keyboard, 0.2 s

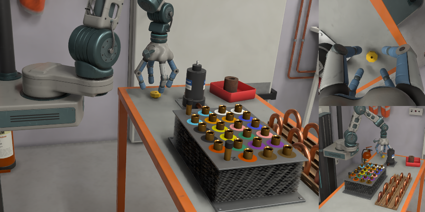R 16 478 1385, 0 100 0, -36 0 93, 80, tips 0 -49 157, 49 0 157, 0 49 157, -49 0 157. Base. Camera 531, 2 38 93, 100 -6 0

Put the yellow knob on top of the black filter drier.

> f1 x1
